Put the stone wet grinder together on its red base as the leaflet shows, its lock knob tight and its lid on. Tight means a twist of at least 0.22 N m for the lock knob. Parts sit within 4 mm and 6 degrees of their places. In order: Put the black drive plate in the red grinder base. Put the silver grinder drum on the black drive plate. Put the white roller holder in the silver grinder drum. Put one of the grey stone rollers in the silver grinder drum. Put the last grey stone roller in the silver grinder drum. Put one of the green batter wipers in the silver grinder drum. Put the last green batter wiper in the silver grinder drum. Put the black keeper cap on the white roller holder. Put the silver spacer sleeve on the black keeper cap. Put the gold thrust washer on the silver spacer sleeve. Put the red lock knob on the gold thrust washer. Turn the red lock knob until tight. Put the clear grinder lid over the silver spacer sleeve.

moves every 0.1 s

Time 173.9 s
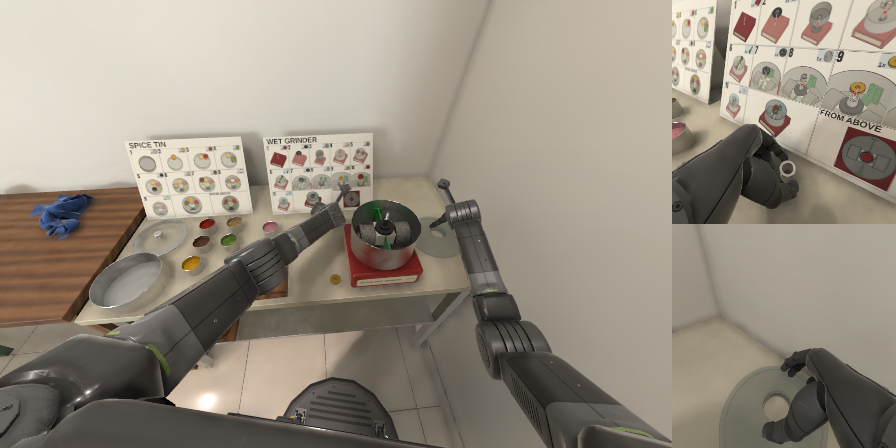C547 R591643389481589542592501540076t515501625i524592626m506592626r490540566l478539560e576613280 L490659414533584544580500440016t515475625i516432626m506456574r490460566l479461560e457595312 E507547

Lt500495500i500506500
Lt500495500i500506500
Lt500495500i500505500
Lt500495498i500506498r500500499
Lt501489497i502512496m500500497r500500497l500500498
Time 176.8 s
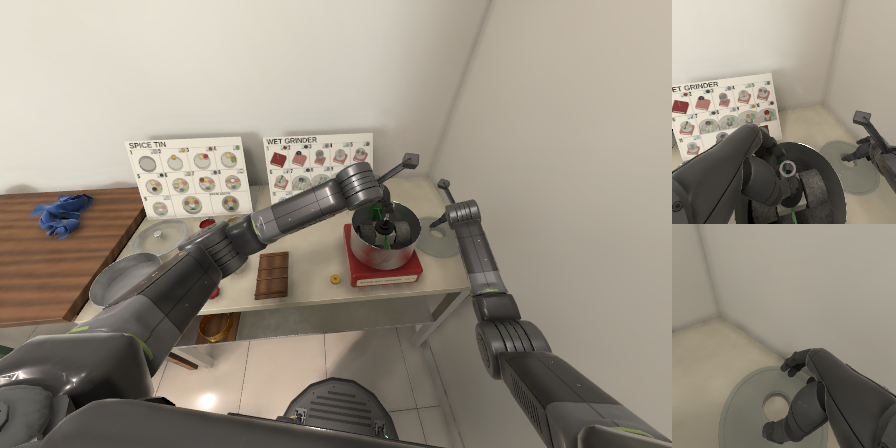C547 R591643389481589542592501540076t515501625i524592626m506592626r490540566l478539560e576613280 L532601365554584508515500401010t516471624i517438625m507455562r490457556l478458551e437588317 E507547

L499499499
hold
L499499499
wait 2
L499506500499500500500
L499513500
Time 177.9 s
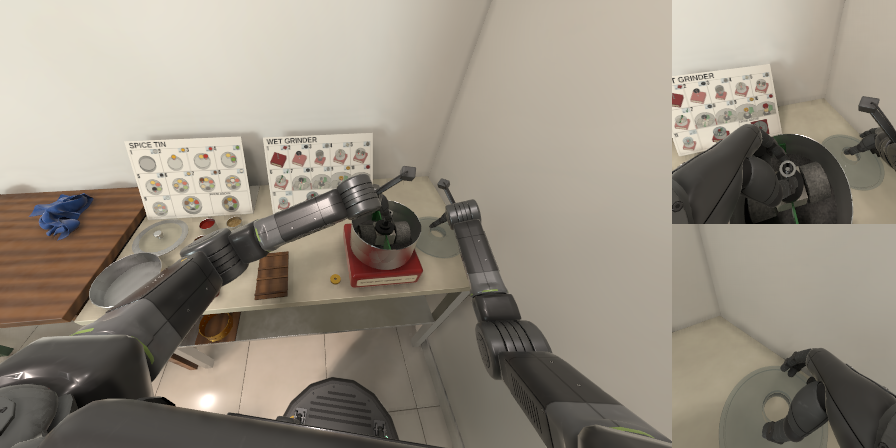C547 R591643389481589542592501540076t515501625i524592626m506592626r490540566l478539560e576613280 L532609365553585507515499401010t516471624i517438625m507455562r490457556l478458551e437592316 E507547

L498504499t503482495i501517494
hold
L499499499
hold
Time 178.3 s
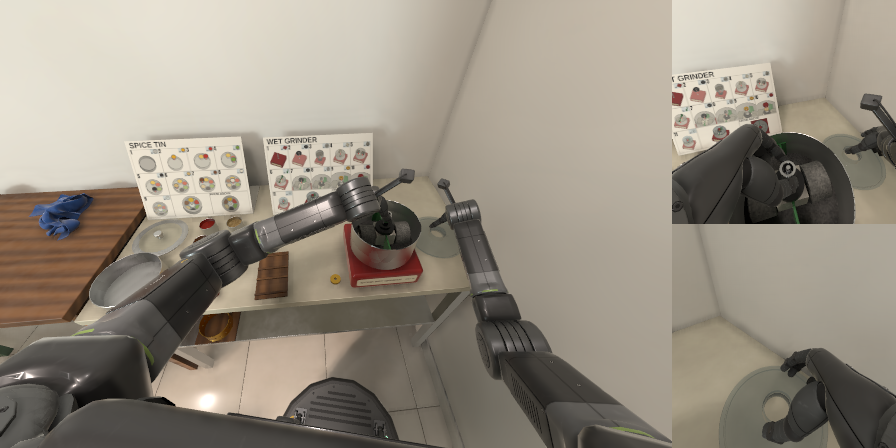C547 R591643389481589542592501540076t515501625i524592626m506592626r490540566l478539560e576613280 L532610365553585507515499401010t517471624i515438625m507455562r490457556l478458551e437592315 E507547

hold
hold
L499505499
L500512499500500501500
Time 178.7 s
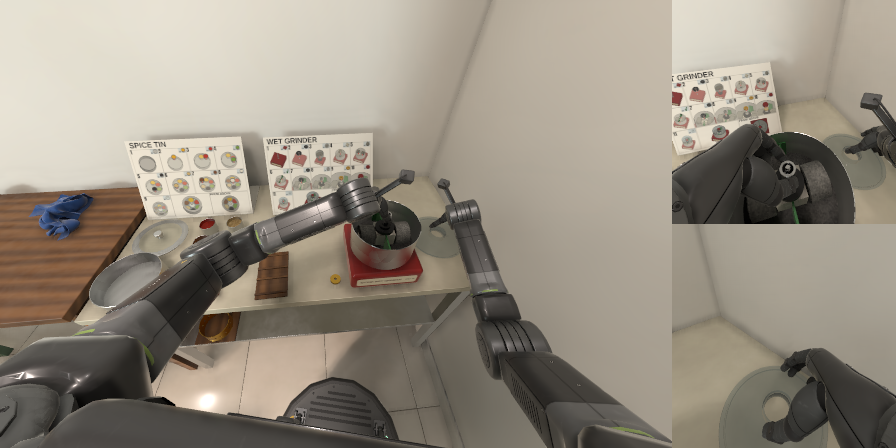C547 R591643389481589542592501540076t515501625i524592626m506592626r490540566l478539560e576613280 L532612365553585507515499401010t517471624i515438625m507455562r490457556l478458551e437593315 E507547

L499514499
L499509499
L499504499
hold
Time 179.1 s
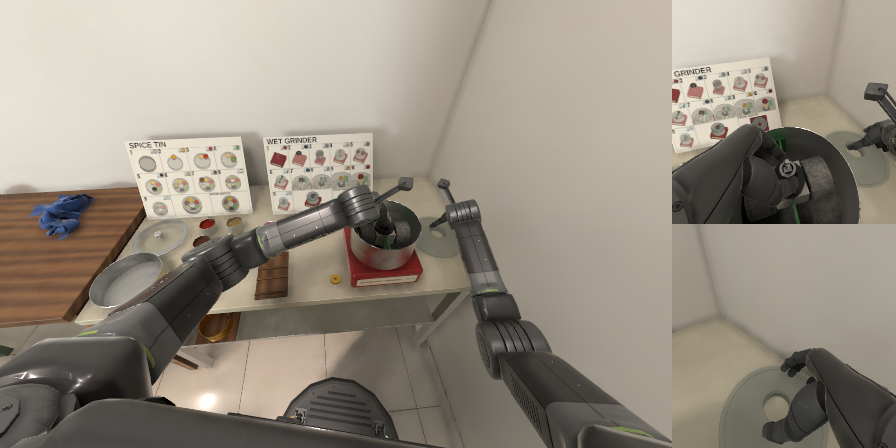C547 R591643389481589542592501540076t515501625i524592626m506592626r490540566l478539560e576613280 L532615365552585507515499401010t517471624i515438625m507455562r490457556l478458551e437594314 E507547

L499500499
Lt501482495
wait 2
Lt500491498i501509498
Lt500500499i500501500
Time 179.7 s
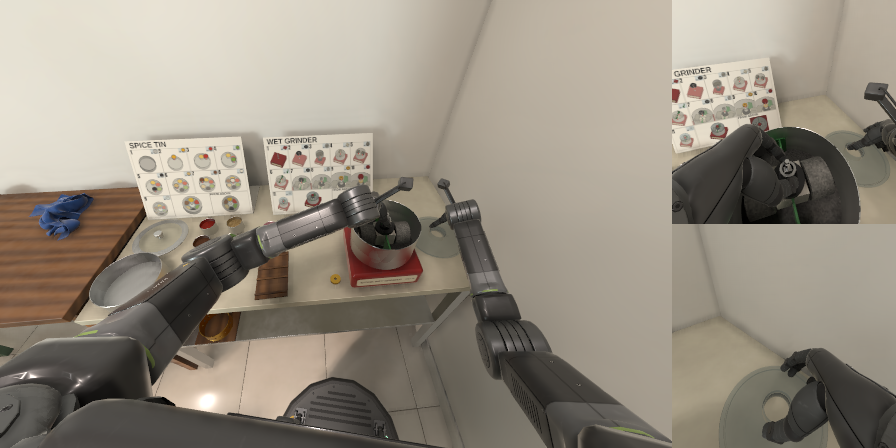C547 R591643389481589542592501540076t515501625i524592626m506592626r490540566l478539560e576613280 L532615365552585507515499401010t517472625i515438625m507455562r490457556l478458551e437595314 E507547

Lt500501500i500499500
Lt500501500i500499500
Lt500501500i500498500
Lt500502500i500497500
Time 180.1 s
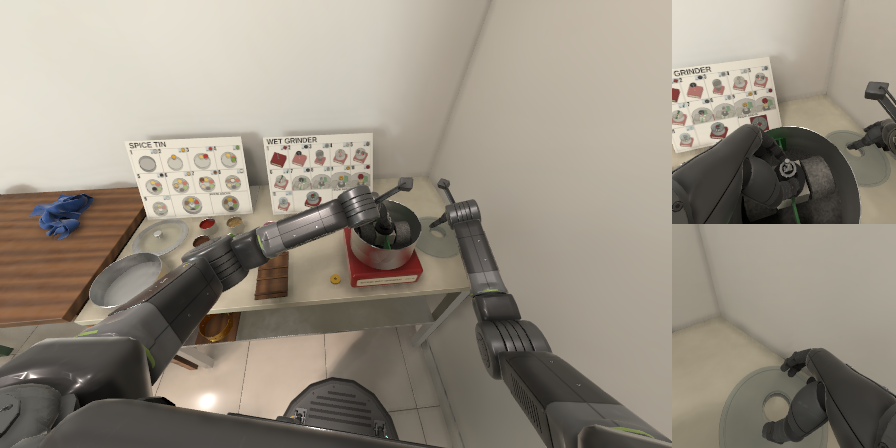C547 R591643389481589542592501540076t515501625i524592626m506592626r490540566l478539560e576613280 L532615365552585507515499401014t517474625i515435626m507455562r490457556l478458551e437595314 E507547

Lt499507500i500492500m500501504r500500503l500501501
Lt499506500r500501504l501502505
Lt499503500m500502508r500502507l500501504
Lt499500500m500501507l500501503
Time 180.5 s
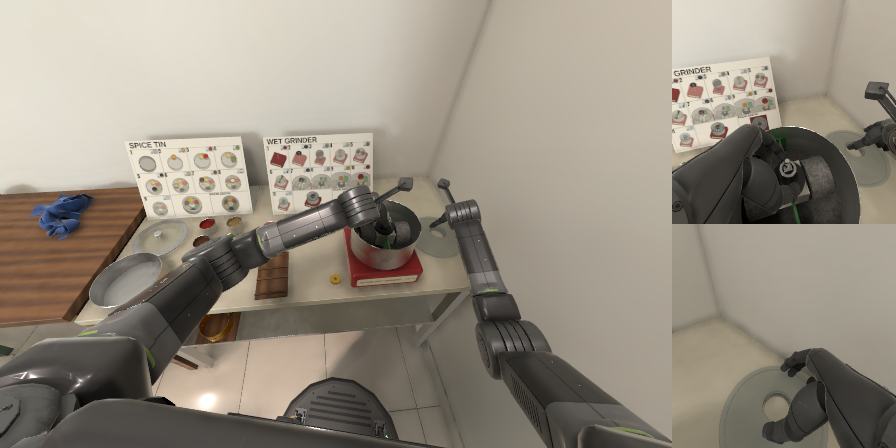C547 R591643389481589542592501540076t515501625i524592626m506592626r490540566l478539560e576613280 L532615365552585507515499401022t516480625i515428626m507457569r490459562l478460555e437595314 E507547

Lm500500506r500500503l500500502
Lm500499504r500500502
Lr500500502l500500502
hold
L497495499r500500502l500500502
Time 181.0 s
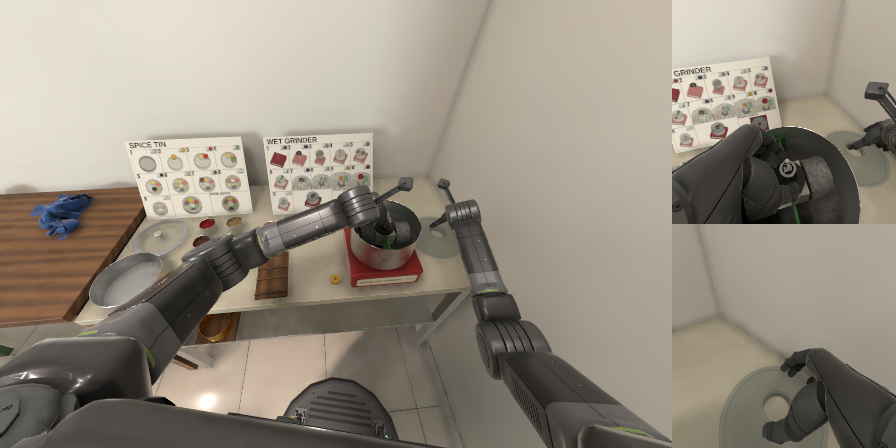C547 R591643389481589542592501540076t515501625i524592626m506592626r490540566l478539560e576613280 L532615365552585507515499401022t515479625i515428626m507456574r490459565l478460557e437595314 E507547

L493489498
L488482498l501500501e490491504
L483475497l501500501
L482473497r500501500
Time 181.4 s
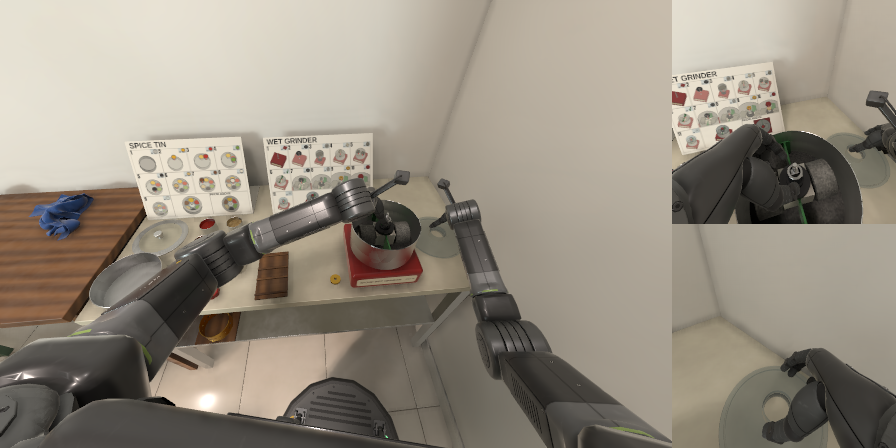C547 R591643389481589542592501540076t515501625i524592626m506592626r490540566l478539560e576613280 L529611365552585507515499401022t515479625i515428626m507456574r490459566l478460559e433592315 E507547

L484476497
L489483497
L494491498
hold
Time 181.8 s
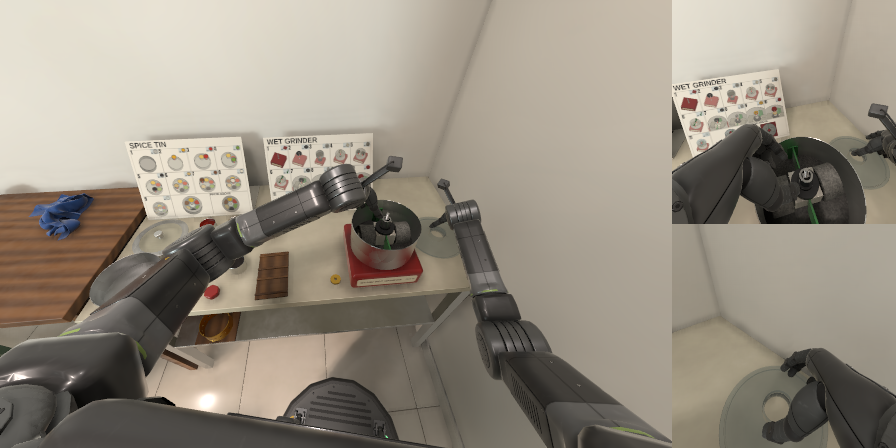C547 R591643389481589542592501540076t515501625i524592626m506592626r490540566l478539560e576613280 L524603364552585507515499401022t515479625i515428626m507456574r490460566l479460559e430590316 E507547

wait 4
L500499499
hold
hold
hold
Lt500501500i500498500
Lt499508501i499490501
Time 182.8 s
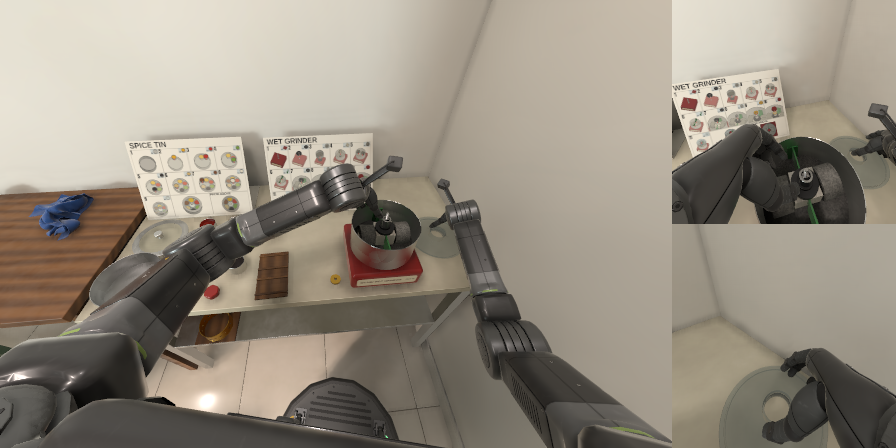C547 R591643389481589542592501540076t515501625i524592626m506592626r490540566l478539560e576613280 L524603364552585507515499401022t515479625i515427626m507456574r490460566l479460559e430590316 E507547

Lt499519501i499479501
Lt500528499i500472498
Lt501526498i501477497
hold
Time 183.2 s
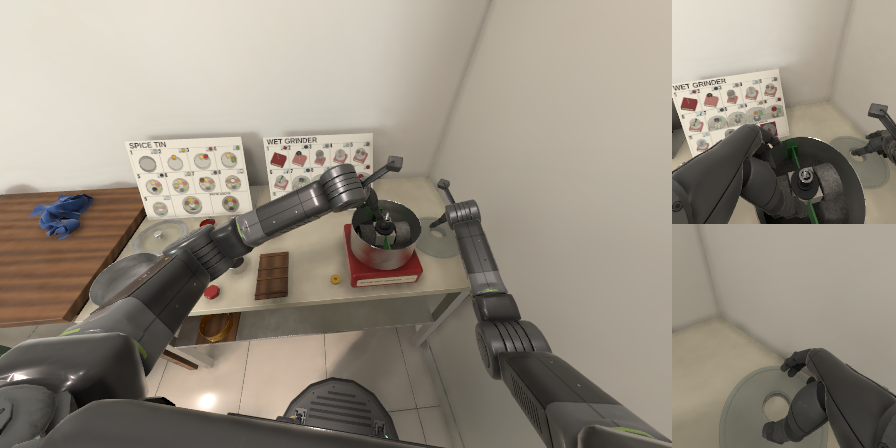C547 R591643389481589542592501540076t515501625i524592626m506592626r490540566l478539560e576613280 L524603364552585507515499401062t515505625i515399625m507456574r490460566l479460559e430590316 E507547

hold
hold
hold
L491499493500501502500t500496501i500506501
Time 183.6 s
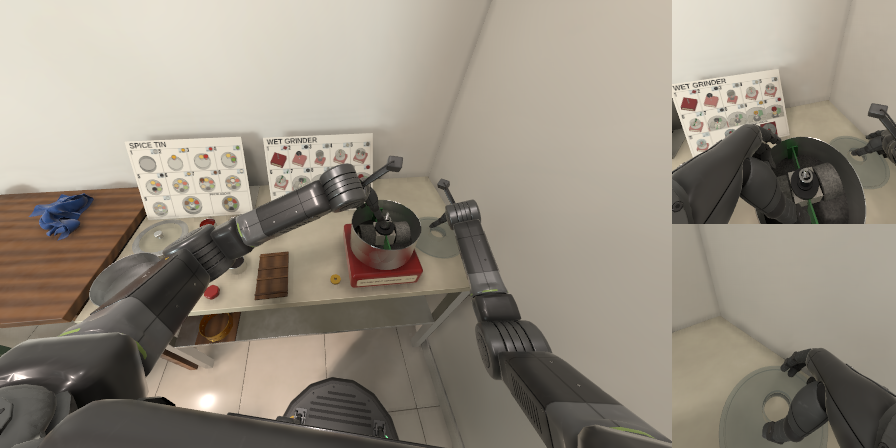C547 R591643389481589542592501540076t515501625i524592626m506592626r490540566l478539560e576613280 L524603364552585507515499401072t516512623i515395624m507456574r490460566l479460559e430590316 E507547

L481500486500502505500t500487502i500512502
L469503479499504508500t500485501i500516499
L463509474499505510500t499485495i499514493e468497494
L461519472499506512500t499489490i500512487
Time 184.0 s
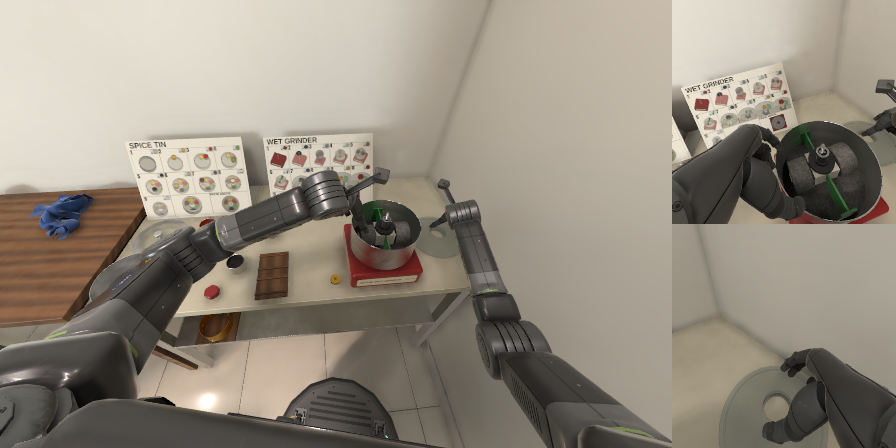C547 R591643389481589542592501540076t515501625i524592626m506592626r490540566l478539560e576613280 L513605357544590505511500401047t516497624i515412623m507456574r490460566l479460559e422589315 E507547

L463528473499507514500t500488483i501511484
L469538477498507514500t500492488i500503492
L476546482499507514500t500495492i500503495
L483551487500507513500t500499499i499500500e489510489
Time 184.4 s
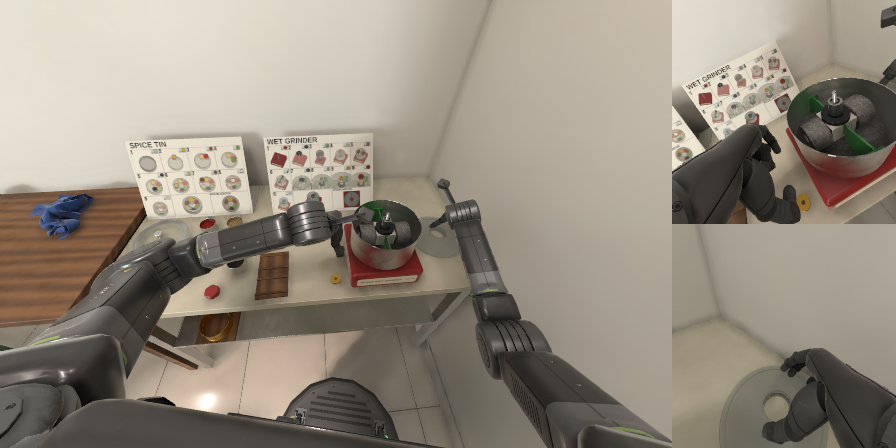C547 R592643389481589542592500540076t515501625i524592626m506592626r490540566l478539560e576613280 L500622347525597500501500400031t515485608i516421609m507456574r490460566l479460559e412592310 E507547

L488554490500507513500t500496500i501505499m500500499r500499498l500500499e495510491
L493555493500506512500t500499500i500499500m499500500r500499500l500501500e502512492
L496555495501505511500t500496499i500503499m500500499r500500499l500500499e507515492
L497552496501505510500t500500498i500500499m500500501r500500501l500500501e509515494
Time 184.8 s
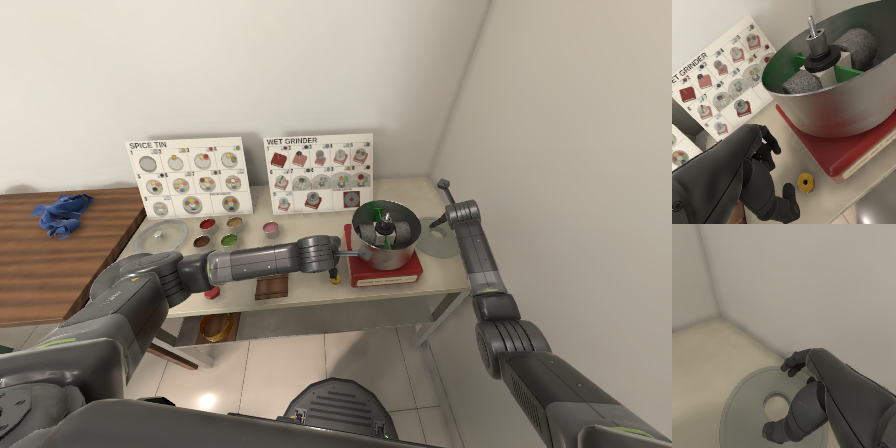C547 R592643389481589542592500540076t515501625i524592626m506592626r490540566l478539560e576613280 L496645345509600499493500400027t516482608i516424608m506456573r490460565l479461559e411597306 E507547

L498546497501504509500e509513495
L499534497501503507500
L500523498501502504500
L499511498501501502500
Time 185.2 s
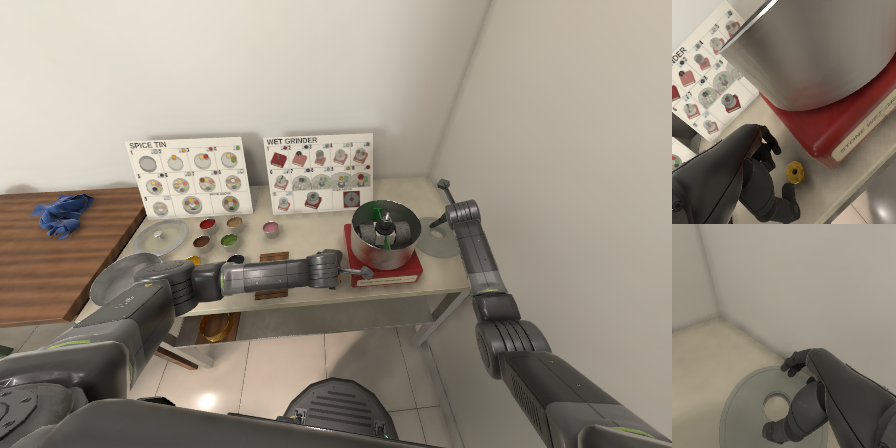C547 R591643389481589542592500540076t515501625i524592626m506592626r490540566l478539560e576613280 L495658344500600500489500401027t516483606i516424608m506456574r490459566l478461560e414601304 E507547

L499504499
hold
hold
hold
L500508499
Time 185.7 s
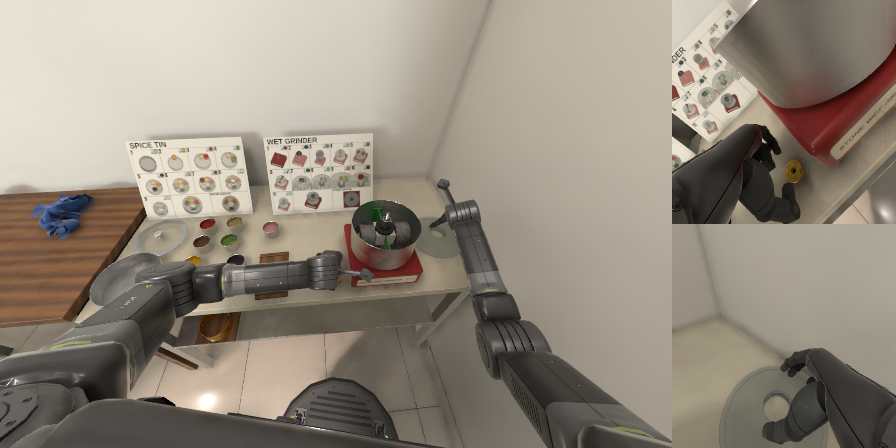C547 R591643389481589542592501540076t515501625i524592626m506592626r490540566l478539560e576613280 L495658344500600500489500401027t516483606i516424608m506456574r490459566l478461560e415601304 E507547

L500517499
L500520499
L500515499
L500508499
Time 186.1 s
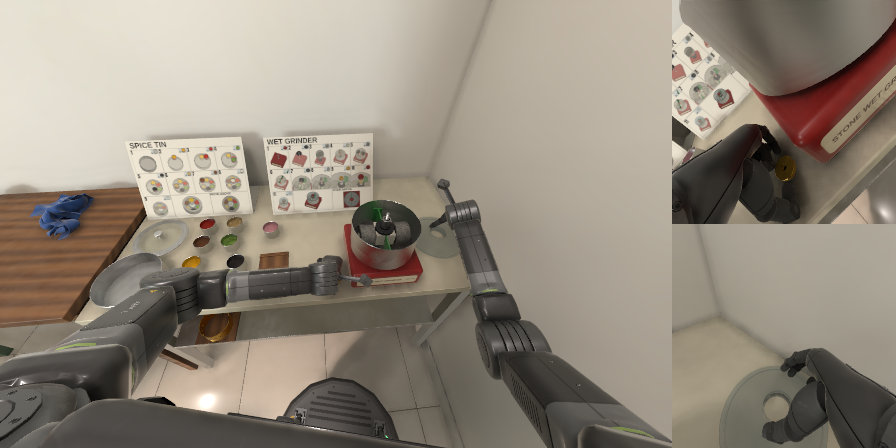C547 R591643389481589542592501540076t515501625i524592626m506592626r490540566l478539560e576613280 L496665344500600500489500401027t516483606i516424608m506456574r490459566l478461560e416604302 E507547

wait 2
L499499499
hold
Lt501495500i501505500
L500500499
Li501505500
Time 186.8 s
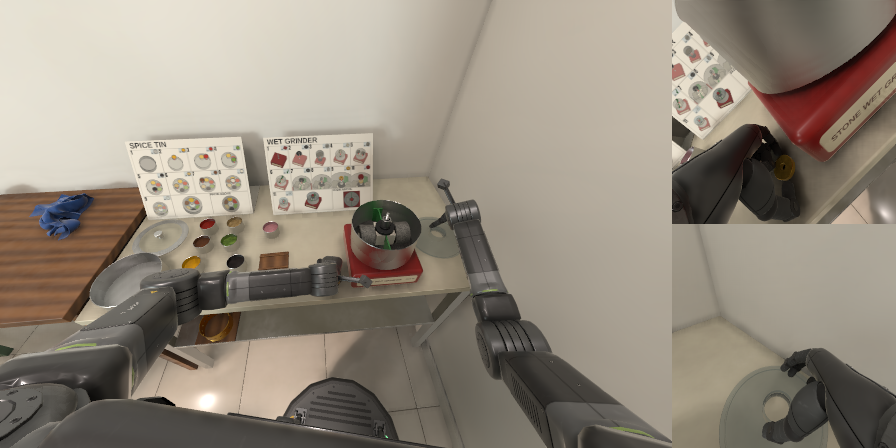C547 R591643389481589542592501540076t515501625i524592626m506592626r490540566l478539560e576613280 L495666344500600500489500401022t516479606i517427608m506456574r490459566l478461560e416604302 E507547

L500500499i500505500
L499494499t500499500i500505500
L499483499t500499500i500505500e497492506
L501467501500501500500t501497500i501505500
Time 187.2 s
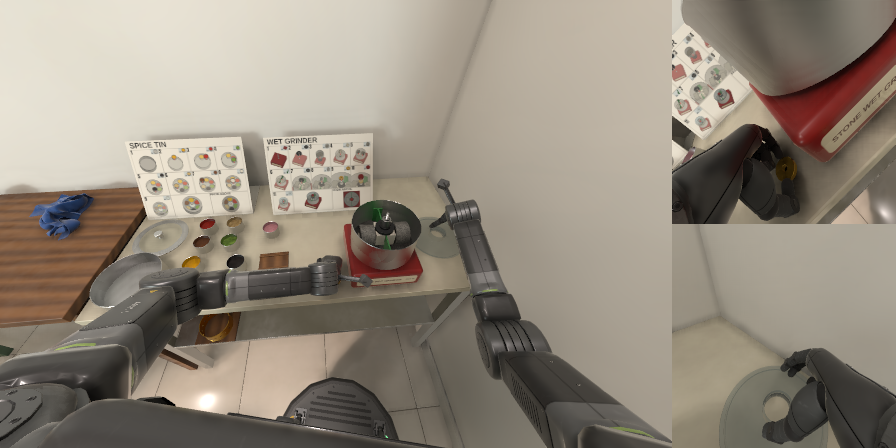C547 R591643389481589542592501540076t515501625i524592626m506592626r490540566l478539560e576613280 L495663344500600500489500401017t517477606i517433608m506456574r490459566l478461560e415603303 E507547

L503455501500502500500t501496500i501505500
L504446502500504500500t501496500i501505500
L505441503500505500500t500496500i500505500e498475517
L506439503499505500500t500496500i500505500e501473519
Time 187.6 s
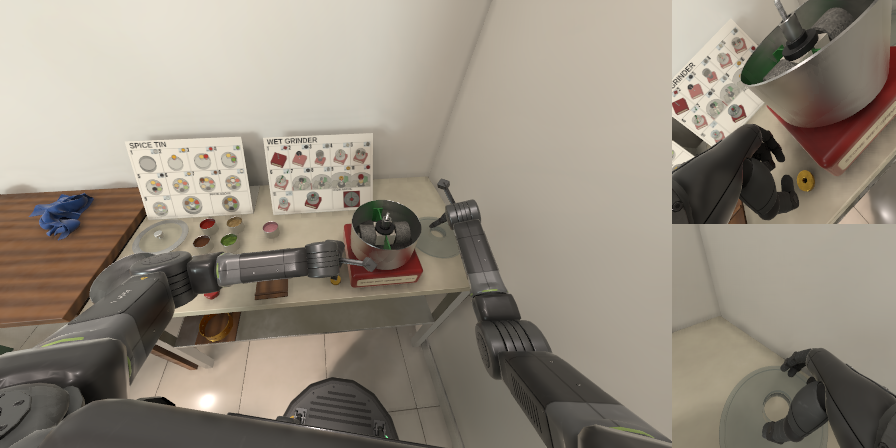C547 R591643389481589542592501540076t515501625i524592626m506592626r490540566l478539560e576613280 L497644345500600500484500401010t517473607i518439608m506456574r490459566l478461560e414596308 E507547

L506439503499505500500t500496500i500505500e503473518
L509440504500505500500t500496500i501505500e507475517
L513442507500506500500t500496500i501505500e513472518
L521446511500506500500t500496500i501505500
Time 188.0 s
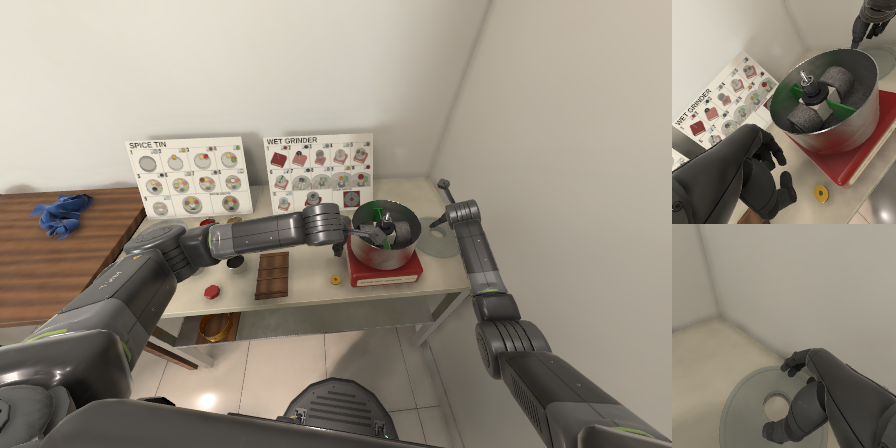C547 R592643389481589542592500540076t515501625i524592626m506592626r490540566l478539560e576613280 L501620347500600500477500403002t517468607i519445608m506456574r490459566l478461560e417585315 E507547

L530453517500506500500t500496500i500504500
L539466522500506500500t500496500
L546480526500506500500t500496500
L548492526500506500500t500496500
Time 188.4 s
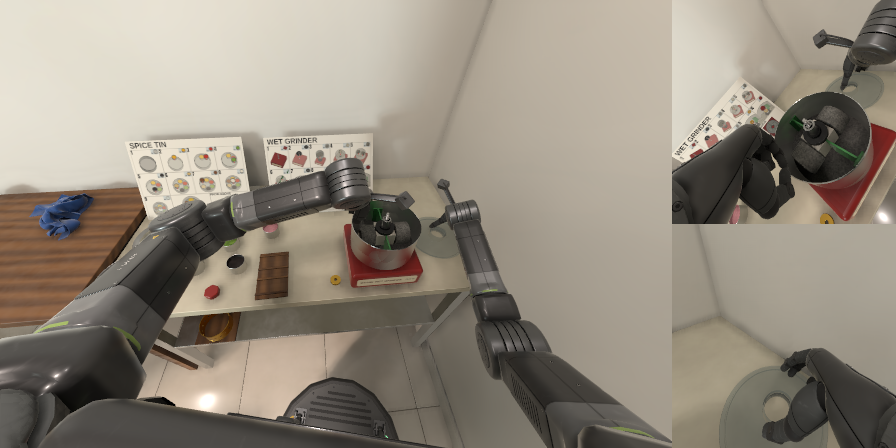C547 R591643389481589542592500540076t515501625i524592626m506592626r490540566l478539560e576613280 L515606356500600499469499405000t517463607i519448608m506456574r490459566l478461560e431577321 E507547

L546499525500505500500t500496500
L538503520501504499500t500495500
L526505515t500498498i500503498e525495501
L513505508501501499500t501498498i501504498m500500498r500500498l500500498
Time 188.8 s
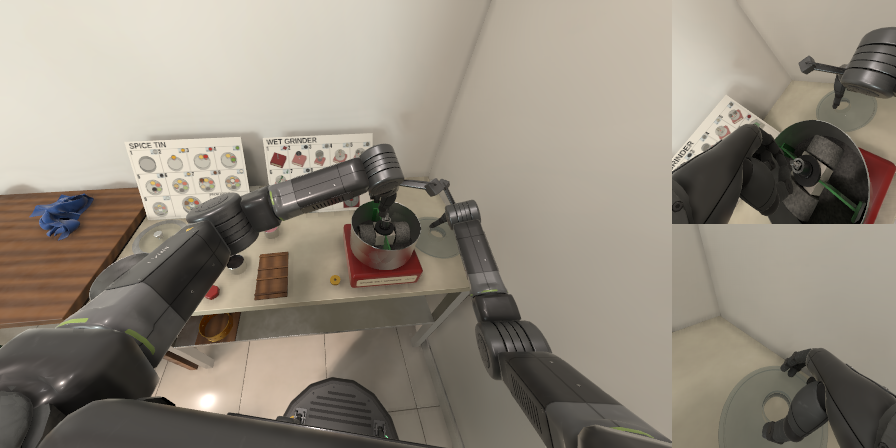C547 R591643389481589542592501540076t515501625i524592626m506592626r490540566l478539560e575613280 L531607364500600499464499407000t517460607i519448608m506456574r490459566l478461560e445575323 E507547

L504503503m500500497r500500497
Lm500500497l501500497
Lm500500497r500500497
Lm500500497l501499498
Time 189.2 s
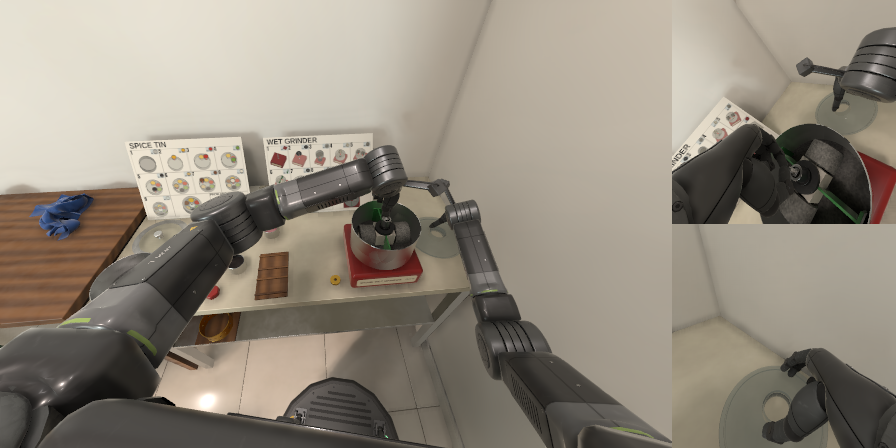C547 R591643389481589542592501540076t515501625i524592626m506592626r490540566l478539560e576613280 L532608365500600499463500407000t518460606i520449608m507456570r490460562l479461557e447574323 E507547

Lr500499498l500499498
hold
Li500502499m500500499
hold
Lt500498499
Li501501499
hold
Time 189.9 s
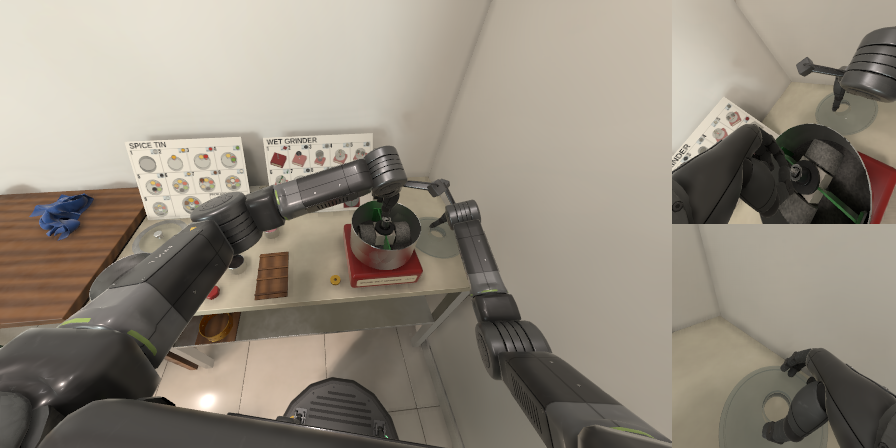C547 R591643389481589542592501540076t515501625i524592626m506592626r490540566l478539560e575613280 L532608365500600500463500407000t518461606i519449608m507456568r490459561l479460555e447574323 E507547

hold
Lt500499499
L498498499
L491497495t500504501i500496500m500500501r500500501l500501501
L482496490500499500500t498513501i499485501m500500504r500500502l500501502
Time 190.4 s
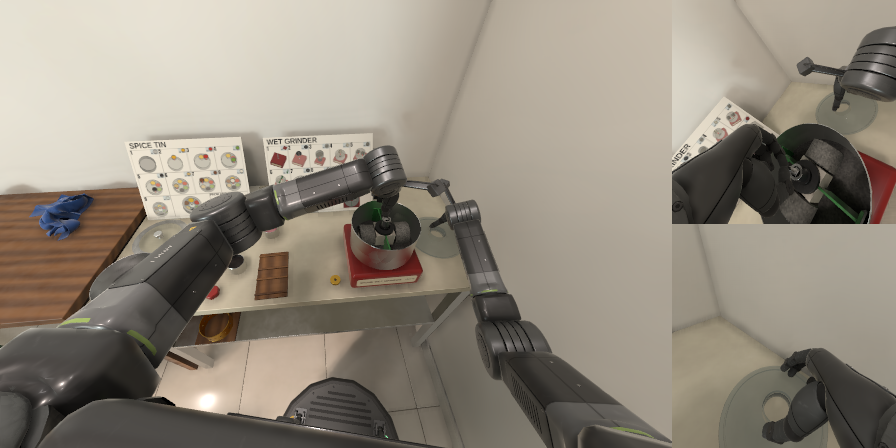C547 R591643389481589542592501540076t515501625i524592626m506592626r490540566l478539560e575613280 L531608365500600500463500407000t517461606i520448608m507456568r490459561l479460555e446574323 E507547

L471497483500497500500t498519501i498477500m500500506r499500503l500501504
L463498477500496500500t498518500i497479500
L456502474500495500500i497488499r500500502
L454507473500495500500r500500502
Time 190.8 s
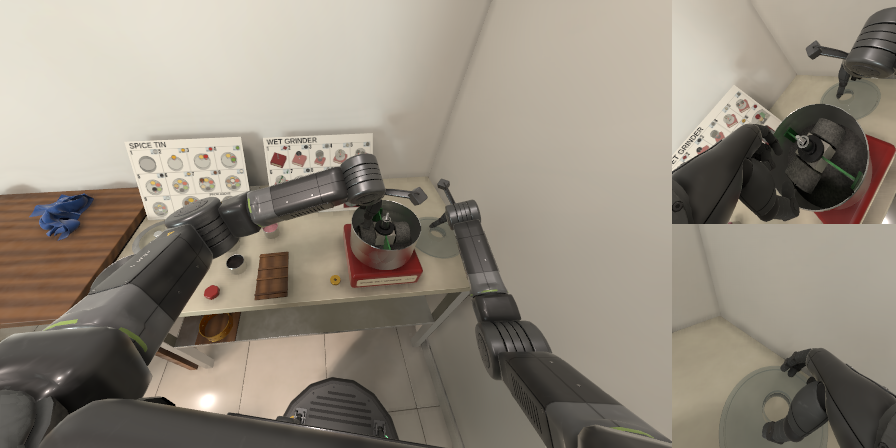C547 R591643389481589542592501540076t515501625i524592626m506592626r490540566l478539560e576613280 L518608357500600500468500405026t515481607i517424608m507456574r490459564l478461559e433578321 E507547

L455516473500495500500
L458524475500494500500r500501501e461514486
L464535479499494501500t501500499
L471542483499494501500
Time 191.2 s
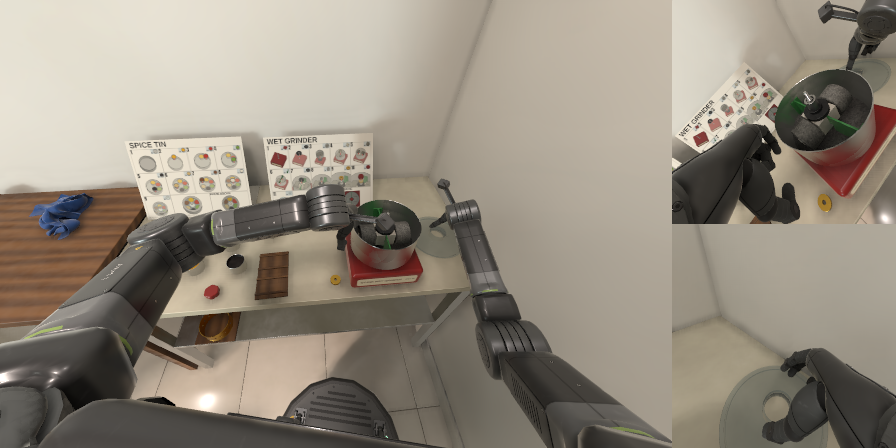C547 R592643389481589542592501540076t515501625i524592626m506592626r490540566l478539560e576613280 L502616348501600501476501403027t515482607i516424607m507456574r490460566l478461559e418583316 E507547

L480548487499494501500
L487551491500494500500
L493553495500495500500e496522485
L496554497500496500500e500520486
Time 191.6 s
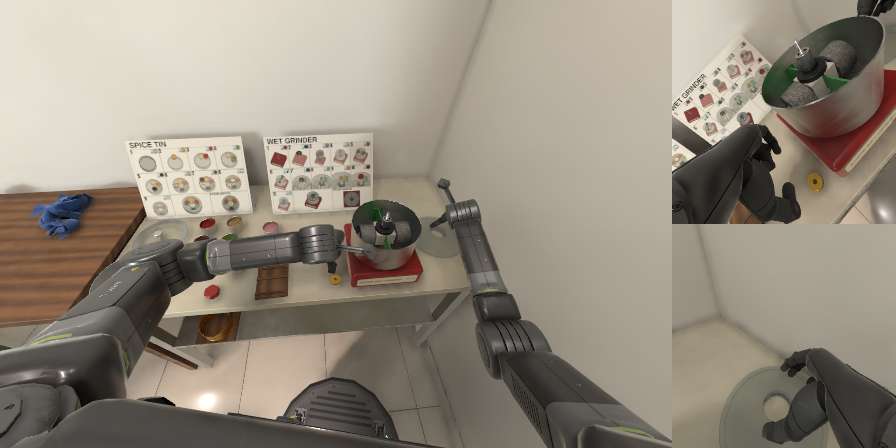C547 R592643389481589542592501540076t515501625i524592626m506592626r490540566l478539560e576613280 L496637344500600500483500401027t516482606i516424607m507456574r490460566l478461559e413593309 E507547

L498549498500496500500e503519488
L500543498501497500500e505518489
L500533499501498500500e505514492
L500522499500498500500e504509495
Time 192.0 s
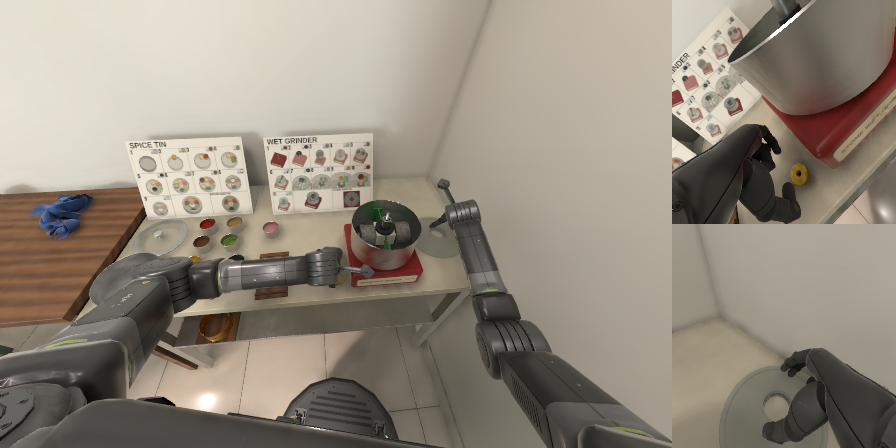C547 R591643389481589542592500540076t515501625i524592626m506592626r490540566l478539560e576613280 L496655344500600500487500401027t516482606i516424607m507456574r490460566l478461559e414600305 E507547

L499511500
hold
hold
hold
hold
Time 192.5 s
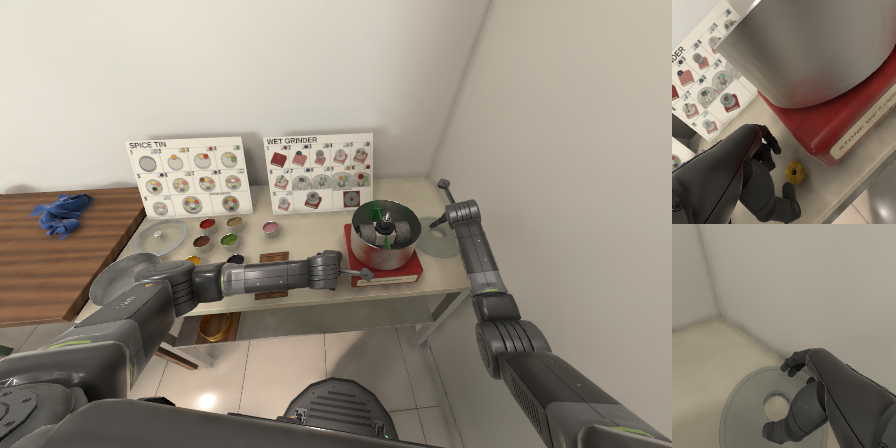C547 R591643389481589542592501540076t515501625i524592626m506592626r490540566l478539560e576613280 L495658344500600500489500401027t516482606i516424607m507456574r490460566l478461559e415601304 E507547

L500508498
L500517498
L500520498
L500516499
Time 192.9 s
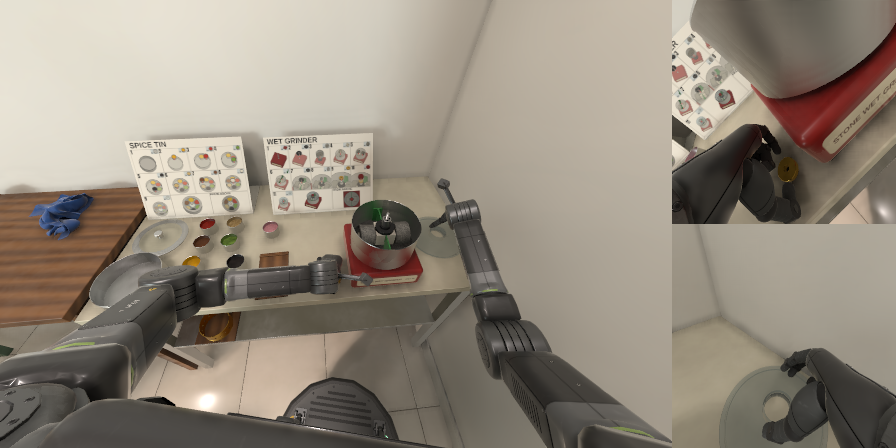C547 R591643389481589542592501540076t515501625i524592626m506592626r490540566l478539560e576613280 L495664344500600500489500401027t516482606i516424607m507456574r490460566l478461559e415603303 E507547

L500509499
hold
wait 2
Lt500496500i500505500
L500500499
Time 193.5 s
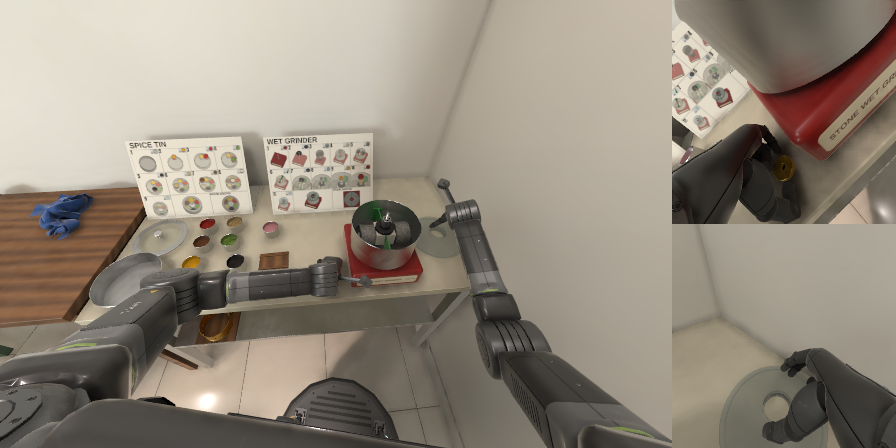C547 R591643389481589542592501540076t515501625i524592626m506592626r490540566l478539560e576613280 L496666344500600500489500401026t516482606i516424607m507456574r490460566l478461559e416604302 E507547

Li500505500
L500498499t501498500i501505500
L499488499t501498500
L499476500i500505500e496490507
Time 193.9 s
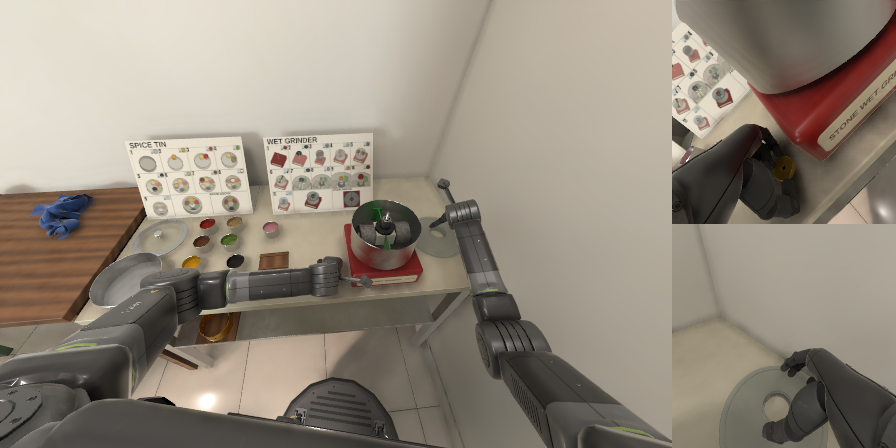C547 R591643389481589542592501540076t515501625i524592626m506592626r490540566l478539560e576613280 L496664344500600500489500401019t517477606i517431607m507456574r490460566l478461559e416604302 E507547

L501460501501502500500t500497500i500505500e495484511
L504450501501503500500t500497500i500505500e497480514
L505443502500504500500t500496500i500505500e498478516
L505441503499505500500t500496500i500505500e500476517
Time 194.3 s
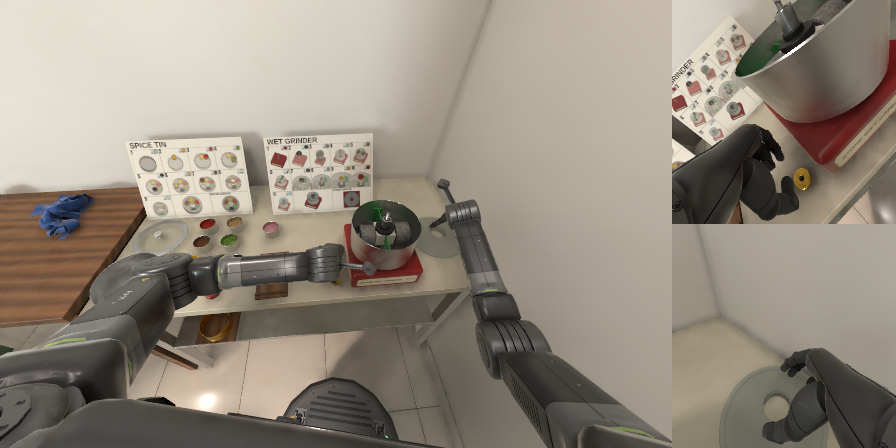C547 R592643389481589542592500540076t515501625i524592626m506592626r490540566l478539560e576613280 L497646344500600501485501401012t517474606i518437608m507456574r490460566l478461559e414597307 E507547

L506440503500505500500t500496500i500505500e502475517
L507439503500505500500t501496500i501505500e505474517
L511440505500505500500t501496500i501505500e510473518
L516443508500506500500t500496500i500505500
